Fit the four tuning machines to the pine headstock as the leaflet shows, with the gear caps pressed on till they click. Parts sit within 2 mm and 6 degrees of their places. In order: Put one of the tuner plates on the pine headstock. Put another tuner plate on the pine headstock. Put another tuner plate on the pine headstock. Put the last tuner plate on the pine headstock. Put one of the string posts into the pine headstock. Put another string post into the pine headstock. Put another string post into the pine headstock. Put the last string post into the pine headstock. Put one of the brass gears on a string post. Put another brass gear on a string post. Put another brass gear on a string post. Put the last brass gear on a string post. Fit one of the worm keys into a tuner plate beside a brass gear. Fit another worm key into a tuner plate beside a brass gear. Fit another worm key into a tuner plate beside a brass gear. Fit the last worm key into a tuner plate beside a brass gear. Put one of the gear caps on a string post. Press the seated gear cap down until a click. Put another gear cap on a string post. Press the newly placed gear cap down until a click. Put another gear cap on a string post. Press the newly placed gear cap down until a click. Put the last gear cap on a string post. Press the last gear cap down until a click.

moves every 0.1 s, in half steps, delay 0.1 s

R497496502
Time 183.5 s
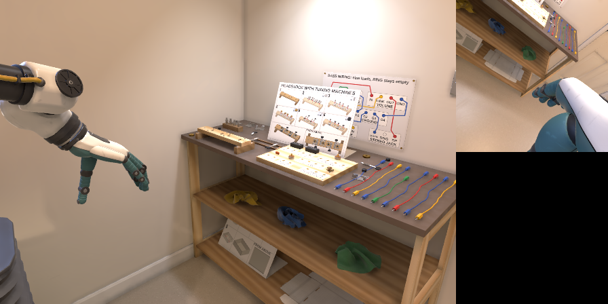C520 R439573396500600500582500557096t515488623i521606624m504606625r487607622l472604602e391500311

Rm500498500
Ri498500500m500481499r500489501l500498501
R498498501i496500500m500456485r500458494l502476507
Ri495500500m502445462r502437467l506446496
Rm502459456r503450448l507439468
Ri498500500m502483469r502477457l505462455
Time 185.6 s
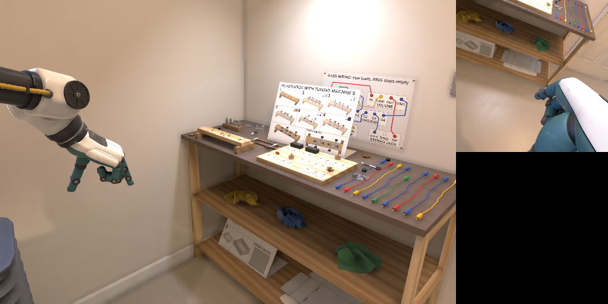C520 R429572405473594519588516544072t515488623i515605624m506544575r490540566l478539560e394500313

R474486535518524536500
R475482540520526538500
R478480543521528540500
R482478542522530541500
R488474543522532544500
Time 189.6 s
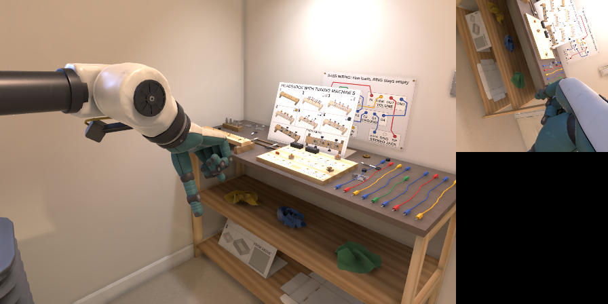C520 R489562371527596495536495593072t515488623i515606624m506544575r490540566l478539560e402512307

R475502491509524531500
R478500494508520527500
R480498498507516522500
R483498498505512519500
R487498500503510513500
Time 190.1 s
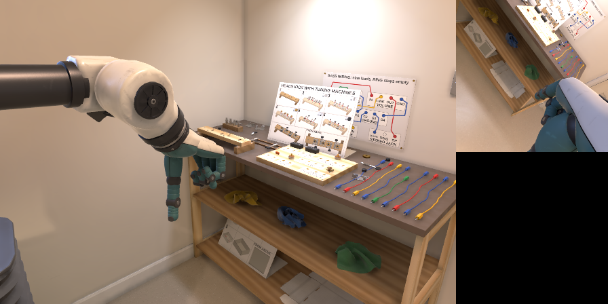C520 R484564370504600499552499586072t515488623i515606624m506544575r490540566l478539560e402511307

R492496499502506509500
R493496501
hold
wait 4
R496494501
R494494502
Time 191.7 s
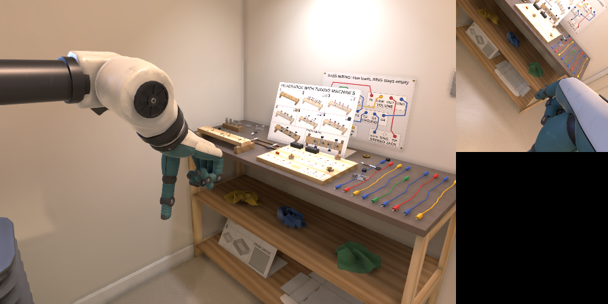C520 R482563370500600500554500584072t515488623i515606624m506544575r490540566l478539560e402510307

Re509494488
Re510494490
Re510492490
Re510488490
R497498502e510486487
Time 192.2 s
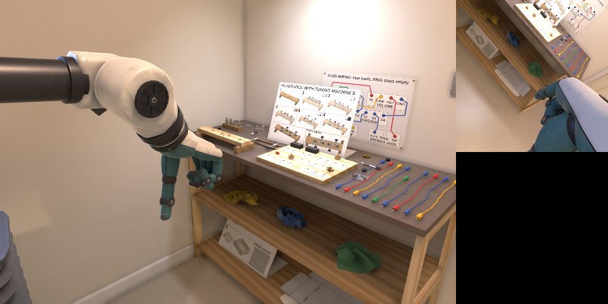C520 R482563369499600500554500584072t515488623i515606624m506544575r490540566l478539560e404507305

Re510484487
Re511484489
Re511484489
Re511482491
Re509480493
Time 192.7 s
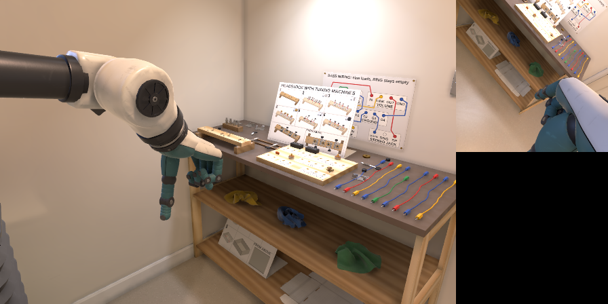C520 R482563369499600500554500584072t515488623i515606624m506544575r490540566l478539560e406501303

Re509480493
Re511478494
Re510476497
Re509474498
Re510474500
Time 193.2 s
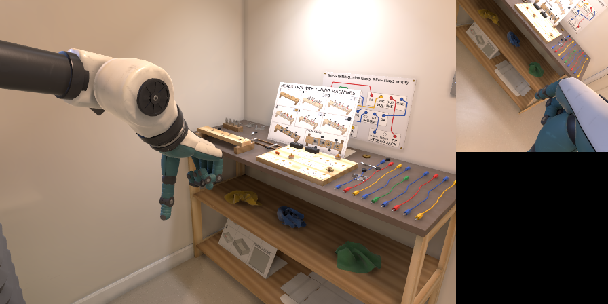C520 R482563369499600500554500584072t515488623i515606624m506544575r490540566l478539560e408493303

R498496501e510472500
Re508476501
Re508480501
Re506486501
R498494501e504488499
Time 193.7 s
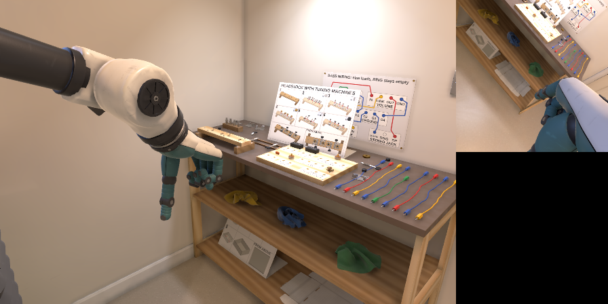C520 R482563369500600500554500584072t515488623i515606624m506544575r490540566l478539560e410486304

Re502492499
R497494502
hold
hold
hold
hold
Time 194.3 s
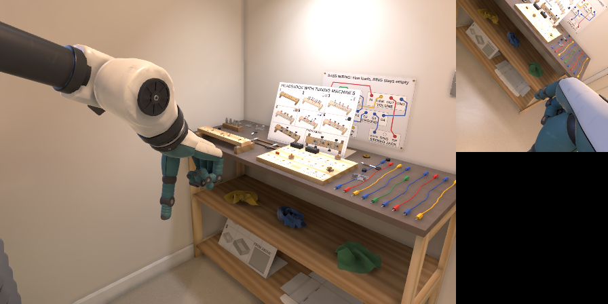C520 R482563370500600500554500584072t515488623i515606624m506544575r490540566l478539560e410485304

hold
R496498498
R495500497
R491504495
R488508491500498503500
R487512490
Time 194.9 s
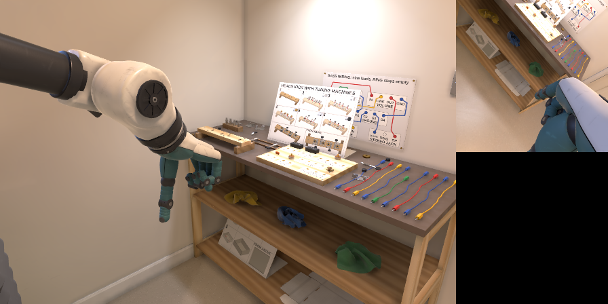C520 R481565368499600500554500584072t515488623i515606624m506544575r490540566l478539560e410490301

R487514490500496503500
R483518491500496503500
R481520492498496504500
R481524495
R483524498500496503500
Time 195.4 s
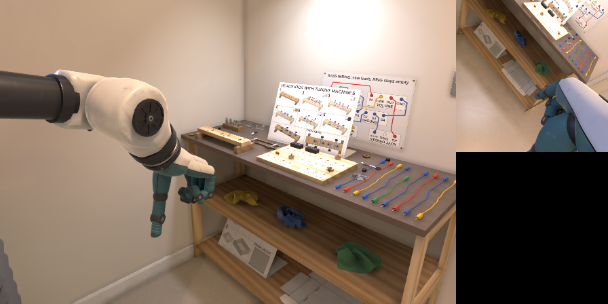C520 R478570365496600499551503586072t515488623i515606624m506544575r490540566l478539560e408506293

R484526505e494588487
R486524508498498501500e492586493
R485526517499498498500e497606500
R488524520
R487520525
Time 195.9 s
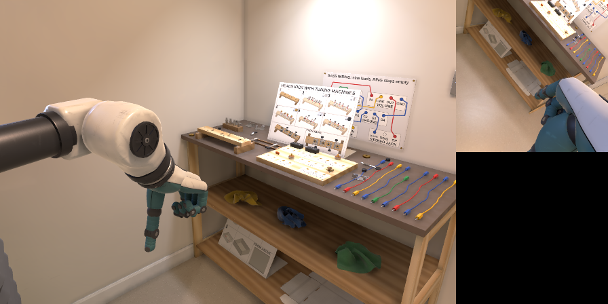C520 R474578368496600499549503587072t515488623i515606624m506544575r490540566l478539560e407529292

R488516530499500498500
R492512535
R494508538499502496500
R492506539499504496500
R491502537500504497500
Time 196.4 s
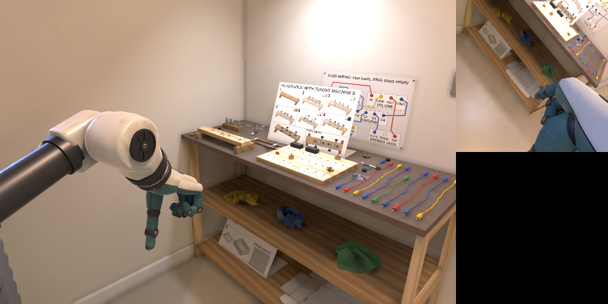C520 R472581376498600499550502586072t515488623i515606624m506544575r490540566l478539560e407554302

R493498536500504497500
R493496533500504497500
R493494531
R494494528502504499500
R494492522
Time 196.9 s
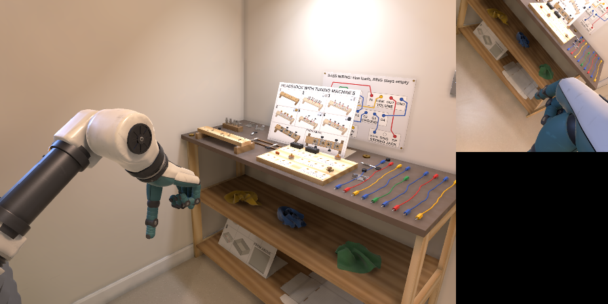C520 R471581384499600500553500585072t515488623i515606624m506544575r490540566l478539560e407566314

R495494517
hold
R498496504
hold
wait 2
B503499502
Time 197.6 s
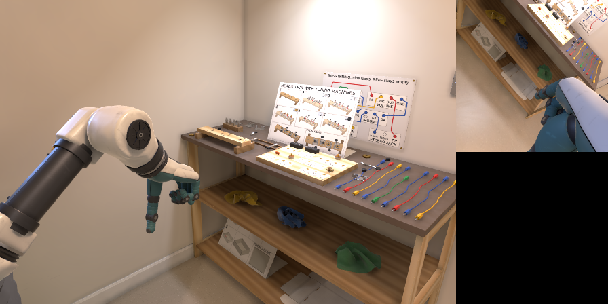C520 R471581386500600500554500584072t515488623i515606624m506544575r490540566l478539560e407569317

B506498506
B510497509
B514497512
B519496515
B522495519
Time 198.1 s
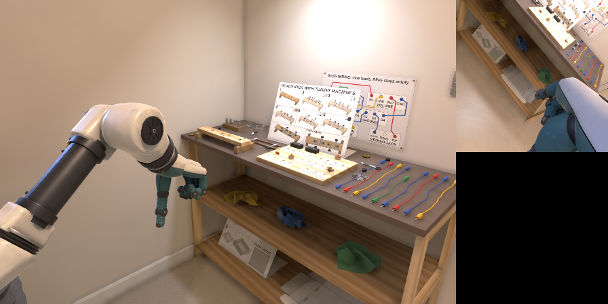C520 R476580393500600500551500586072t515488623i515606624m506544575r490540566l478539560e415569322

B525494522
B529493525
B533492528
B536492531
B538491534
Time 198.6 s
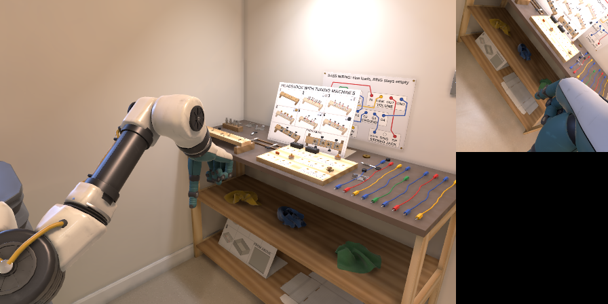C520 R490580413500600500543500590072t515488623i515606624m506544575r490540566l478539560e436569337

B541490536
B544490538
B547490540
B548490542
B551489544
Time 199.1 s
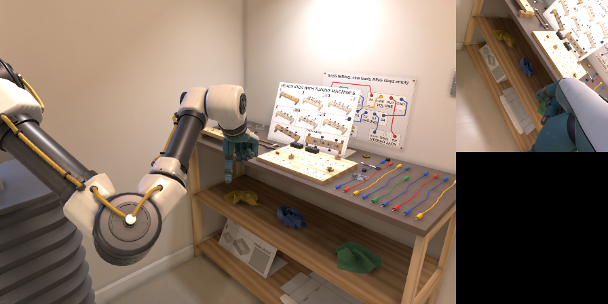C520 R507581445500600500530500595072t515488623i515606624m506544575r490540566l478539560e464569362

B553488546
B554488546
B556488548
B556488548
B557488549
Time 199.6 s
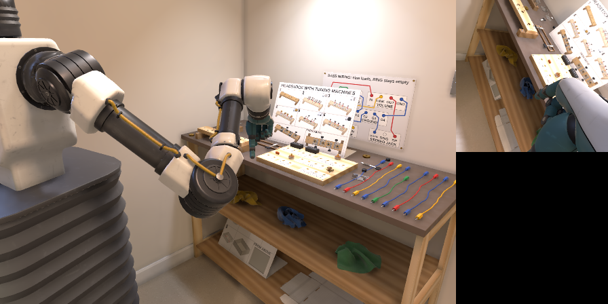C520 R521581487500600500513500599072t515488623i515606624m506544575r490540566l478539560e493569398

B557488549
B558488550
B557487550
B557487549
B556488548
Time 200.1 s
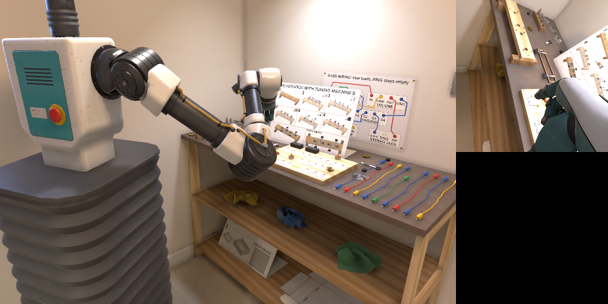C520 R529581534500600500495500600072t515488623i515606624m506544575r490540566l478539560e516569441

B557488549
B555488548
B553489546
B552489545
B550489543
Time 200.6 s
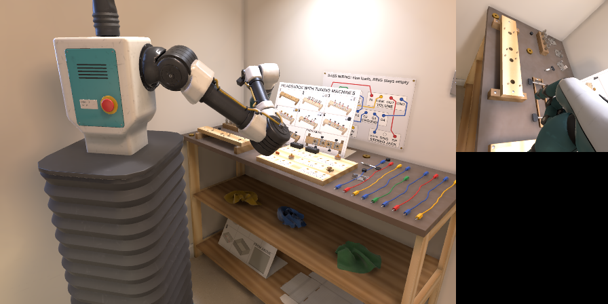C520 R527581578500600500478500598072t515488623i515606624m506544575r490540566l478539560e531569485

B547489540
B546490539
B542491537
B539491534
B536491531
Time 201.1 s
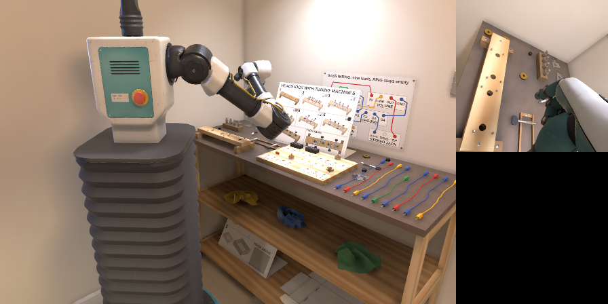C520 R521581614500600500465500594072t515488623i515606624m506544575r490540566l478539560e538569521

B534492529
R498496497 B531493527
B527494523
B523494520
B519495517
